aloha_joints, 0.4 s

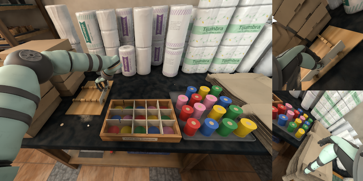R joints -34 82 77 126 126 -100 55, 350 -437 207, -1 0 -100, 100 0 -1, 81, tips 13 -10 103, 18 89 104, 3 90 105. L joints 114 53 -117 70 -122 110 -81, 609 349 50, 0 0 -100, 18 -98 0, 0, tips 13 -31 106, 17 -43 106, 4 -44 107. Torso joints 173. Base. Head 14 29. Camera 196 21 447, 73 21 -65, 24 -97 -5
[1.985, 0.933, -2.048, 1.230, -2.136, 1.927, -1.419, 0.00, 0.013, -0.031, 0.106, 0.017, -0.043, 0.106, 0.004, -0.044, 0.107, -0.589, 1.438, 1.352, 2.196, 2.195, -1.751, 0.955, 1.00, 0.013, -0.010, 0.103, 0.018, 0.089, 0.104, 0.003, 0.090, 0.105, 0.173, 0.000, 0.000, 0.000, 0.246, 0.502]

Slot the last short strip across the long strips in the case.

[2.127, 0.967, -2.087, 1.299, -2.125, 2.029, -1.481, 0.00, 0.013, -0.037, 0.103, 0.017, -0.041, 0.104, 0.004, -0.044, 0.104, -0.589, 1.438, 1.352, 2.196, 2.195, -1.751, 0.954, 1.00, 0.013, -0.010, 0.103, 0.018, 0.089, 0.104, 0.003, 0.090, 0.105, 0.174, 0.000, 0.000, 0.000, 0.246, 0.502]
